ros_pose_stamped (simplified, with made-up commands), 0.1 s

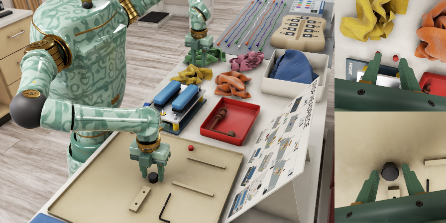R 506 -318 25, 1 0 -100, 99 13 1, 44. L 434 258 129, -1 1 -100, 100 -6 -1, 34. Base. Camera 881 -894 737, -39 72 -57, 90 44 -6
right_pose: {position: {x: 0.5064, y: -0.3176, z: 0.0250}, orientation: {x: 0.659, y: 0.752, z: 0.002, w: 0.002}}
right_gripper: {position: 0.0438}
left_pose: {position: {x: 0.4341, y: 0.2576, z: 0.1293}, orientation: {x: -0.730, y: -0.684, z: 0.001, w: 0.009}}
left_gripper: {position: 0.0336}
base: {forward: 0.0000, left: 0.0000, turn_left: 0.000}

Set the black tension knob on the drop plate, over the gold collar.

right_pose: {position: {x: 0.5061, y: -0.3170, z: 0.0244}, orientation: {x: 0.659, y: 0.752, z: 0.002, w: 0.002}}
right_gripper: {position: 0.0038}
base: {forward: 0.0000, left: 0.0002, turn_left: 0.000}
